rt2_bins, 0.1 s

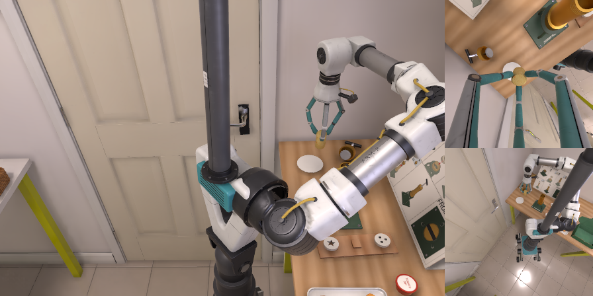R 447 75 196, 1 1 -100, -96 29 0, 30, tips 0 -22 199, 19 11 199, -18 11 199. Base. Camera -338 -556 985, 40 65 -65, 81 -58 -7

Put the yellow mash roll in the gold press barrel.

0 124 117 141 128 128 136 233 128 128 128 128 128 128 128 128 128 128 128 128
